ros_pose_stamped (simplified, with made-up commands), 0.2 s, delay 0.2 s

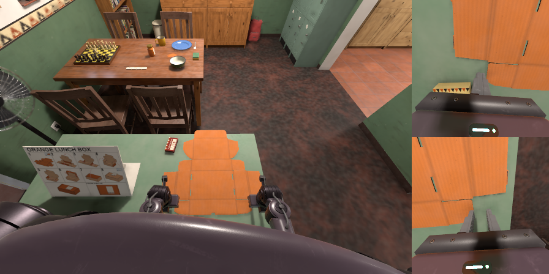R 306 -216 27, 0 0 -100, 14 -99 0, 27. L 249 204 30, 0 0 -100, 13 -99 0, 0. Base. Camera 121 9 850, 56 7 -82, 13 -99 0
right_pose: {position: {x: 0.3057, y: -0.2163, z: 0.0273}, orientation: {x: 0.998, y: 0.068, z: -0.001, w: 0.001}}
right_gripper: {position: 0.0272}
left_pose: {position: {x: 0.2486, y: 0.2039, z: 0.0304}, orientation: {x: 0.998, y: 0.067, z: -0.001, w: 0.002}}
left_gripper: {position: 0.0000}
base: {forward: 0.0000, left: 0.0000, turn_left: 0.000}

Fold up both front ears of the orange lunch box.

right_pose: {position: {x: 0.3046, y: -0.2168, z: 0.0041}, orientation: {x: 0.998, y: 0.068, z: -0.002, w: 0.001}}
right_gripper: {position: 0.0002}
left_pose: {position: {x: 0.2472, y: 0.2040, z: 0.0055}, orientation: {x: 0.998, y: 0.067, z: -0.001, w: 0.001}}
left_gripper: {position: 0.0013}
base: {forward: -0.0002, left: 0.0000, turn_left: 0.000}
